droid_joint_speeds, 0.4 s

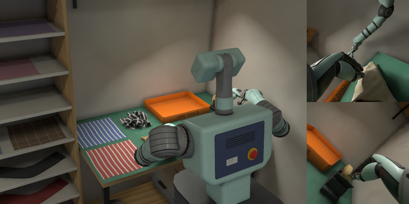R joints 24 52 13 74 81 -37 -18, 623 -548 125, 58 0 -81, 81 0 58, 0, tips 11 34 105, 16 42 105, 3 40 106. L joints 56 5 -52 64 123 -33 -70, 474 -225 49, 6 -69 -72, -6 72 -70, 2, tips 13 -32 104, 18 -46 105, 3 -47 105. Torso joints 198. Base. Camera -789 782 1013, 78 -44 -44, -49 -87 2

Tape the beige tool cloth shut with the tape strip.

[0.12, 0.08, -0.08, -0.05, -0.07, -0.15, 0.20, 1.00, 0.000, 0.000, 0.000, 0.000, 0.000, 0.000, 0.000, 0.000, 0.000, 0.00, 0.01, 0.00, 0.01, 0.00, 0.01, 0.00, 0.92, 0.000, 0.000, 0.000, 0.000, 0.000, 0.000, 0.000, 0.000, 0.000, 0.000, 0.000, 0.000, 0.000]
